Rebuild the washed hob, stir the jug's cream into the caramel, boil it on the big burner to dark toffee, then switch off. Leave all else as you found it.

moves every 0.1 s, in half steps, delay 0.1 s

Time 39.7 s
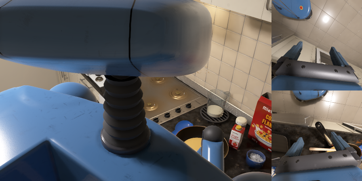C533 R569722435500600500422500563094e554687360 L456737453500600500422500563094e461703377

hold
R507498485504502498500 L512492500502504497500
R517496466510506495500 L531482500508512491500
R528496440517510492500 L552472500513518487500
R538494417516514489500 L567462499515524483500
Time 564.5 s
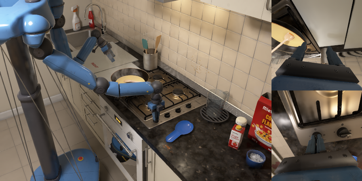C533 R527756572500600500585500553009e448687563 L455721713550587502496500600070e378717667

hold
hold
hold
hold
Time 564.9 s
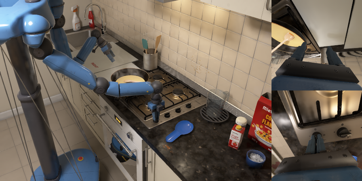C533 R527756572500600500585500553009e448687563 L455721713550587502496500600070e378717667

hold
hold
hold
hold
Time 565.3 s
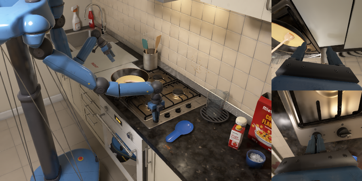C533 R527756572500600500585500553009e448687563 L455721713550587502496500600070e378717667

hold
hold
hold
hold
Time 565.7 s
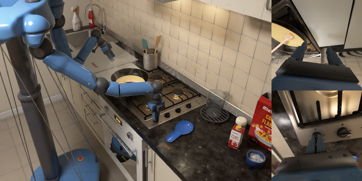C533 R527756572500600500585500553009e448687563 L455721713550587502496500600070e378717667

hold
hold
hold
hold
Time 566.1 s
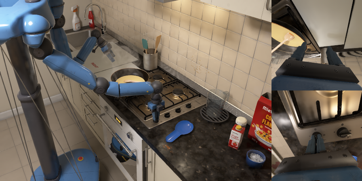C533 R527756572500600500585500553009e448687563 L455721713550587502496500600070e378717667

hold
hold
hold
hold
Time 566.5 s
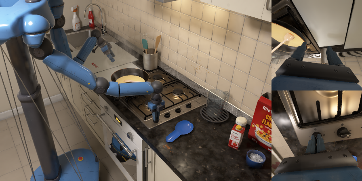C533 R527756572500600500585500553009e448687563 L455721713550587502496500600070e378717667

hold
hold
hold
hold
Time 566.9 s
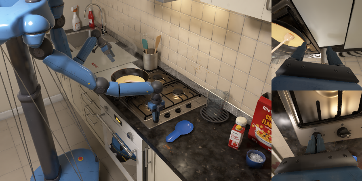C533 R527756572500600500585500553009e448687563 L455721713550587502496500600070e378717667

hold
hold
hold
hold
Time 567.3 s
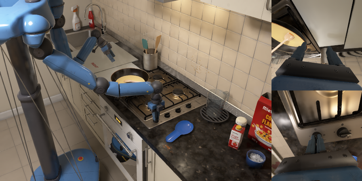C533 R527756572500600500585500553009e448687563 L455721713550587502496500600070e378717667

hold
hold
hold
hold
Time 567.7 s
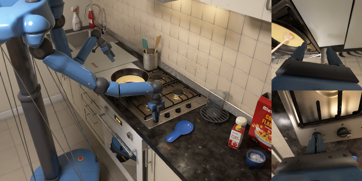C533 R527756572500600500585500553009e448687563 L455721713550587502496500600070e378717667

hold
hold
hold
hold
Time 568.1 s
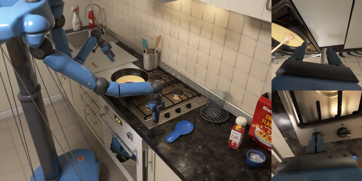C533 R527756572500600500585500553009e448687563 L455721713550587502496500600070e378717667

hold
hold
hold
hold
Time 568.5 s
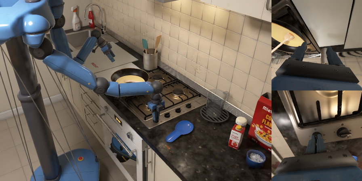C533 R527756572500600500585500553009e448687563 L455721713550587502496500600070e378717667

hold
hold
hold
hold
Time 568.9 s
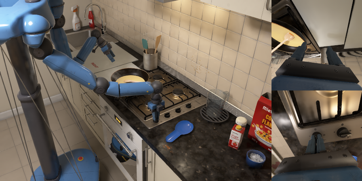C533 R527756572500600500585500553009e448687563 L455721713550587502496500600070e378717667

hold
hold
hold
hold
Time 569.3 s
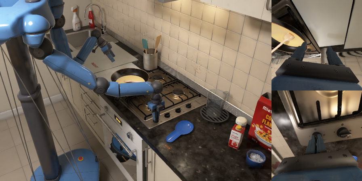C533 R527756572500600500585500553009e448687563 L455721713550587502496500600070e378717667

hold
hold
hold
hold
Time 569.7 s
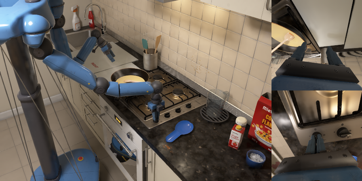C533 R527756572500600500585500553009e448687563 L455721713550587502496500600070e378717667

hold
hold
hold
hold
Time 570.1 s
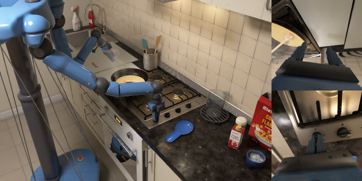C533 R527756572500600500585500553009e448687563 L455721713550587502496500600070e378717667

hold
hold
hold
hold
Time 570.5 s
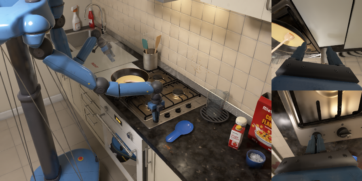C533 R527756572500600500585500553009e448687563 L455721713550587502496500600070e378717667

hold
hold
hold
hold
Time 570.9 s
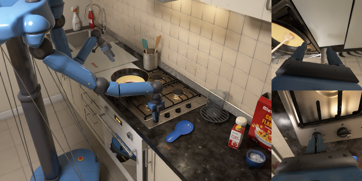C533 R527756572500600500585500553009e448687563 L455721713550587502496500600070e378717667

hold
hold
hold
hold
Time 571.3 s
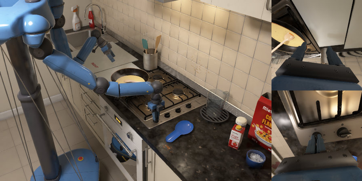C533 R527756572500600500585500553009e448687563 L455721713550587502496500600070e378717667

hold
hold
hold
hold
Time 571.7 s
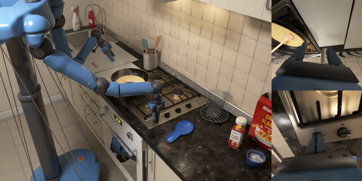C533 R527756572500600500585500553009e448687563 L455721713550587502496500600070e378717667

hold
hold
hold
hold
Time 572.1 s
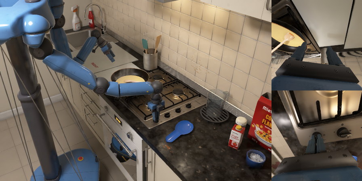C533 R527756572500600500585500553009e448687563 L455721713550587502496500600070e378717667

hold
hold
hold
hold
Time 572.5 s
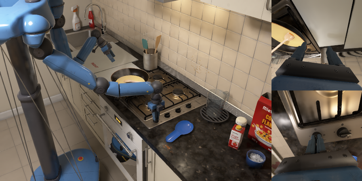C533 R527756572500600500585500553009e448687563 L455721713550587502496500600070e378717667

hold
hold
hold
hold
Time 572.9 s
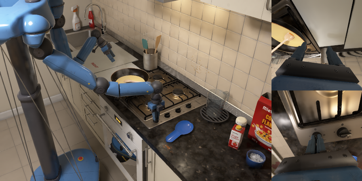C533 R527756572500600500585500553009e448687563 L455721713550587502496500600070e378717667

hold
hold
hold
hold
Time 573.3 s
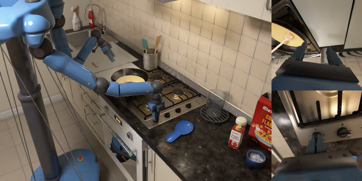C533 R527756572500600500585500553009e448687563 L455721713550587502496500600070e378717667

hold
hold
hold
hold
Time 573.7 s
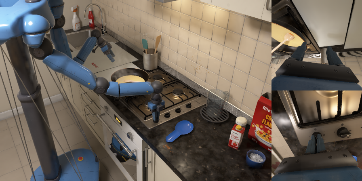C533 R527756572500600500585500553009e448687563 L455721713550587502496500600070e378717667

hold
hold
hold
hold
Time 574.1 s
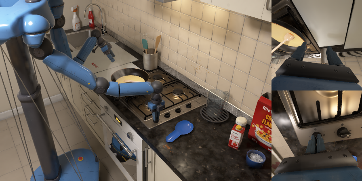C533 R527756572500600500585500553009e448687563 L455721713550587502496500600070e378717667

hold
hold
hold
hold
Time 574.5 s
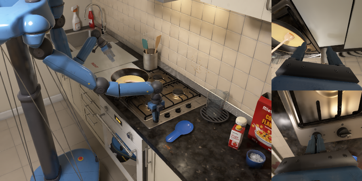C533 R527756572500600500585500553009e448687563 L455721713550587502496500600070e378717667

hold
hold
hold
hold
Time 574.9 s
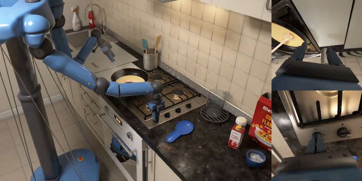C533 R527756572500600500585500553009e448687563 L455721713550587502496500600070e378717667

hold
hold
hold
hold
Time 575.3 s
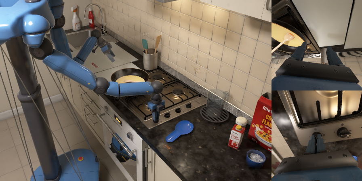C533 R527756572500600500585500553009e448687563 L455721713550587502496500600070e378717667

hold
hold
hold
hold
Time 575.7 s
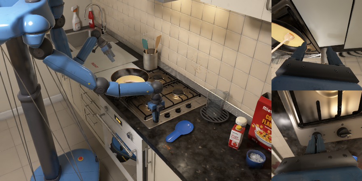C533 R527756572500600500585500553009e448687563 L455721713550587502496500600070e378717667

hold
hold
hold
hold
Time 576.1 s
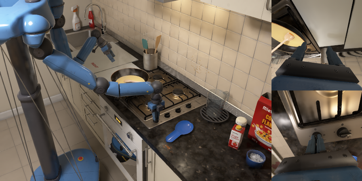C533 R527756572500600500585500553009e448687563 L455721713550587502496500600070e378717667

hold
hold
hold
hold
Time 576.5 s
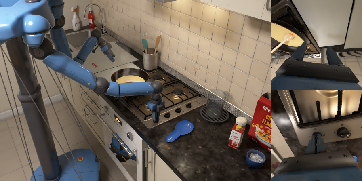C533 R527756572500600500585500553009e448687563 L455721713550587502496500600070e378717667

hold
hold
hold
hold
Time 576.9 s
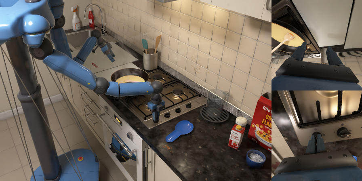C533 R527756572500600500585500553009e448687563 L455721713550587502496500600070e378717667

hold
hold
hold
hold
